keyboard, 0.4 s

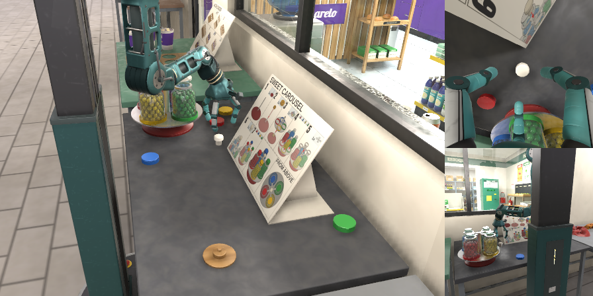R -8 621 1304, -1 100 -1, -96 -1 -28, 86, tips 0 -51 152, 44 26 152, -45 26 152. Base. Camera 706, 0 49 87, 100 -1 0

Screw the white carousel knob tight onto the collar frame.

> a1 f12 s8
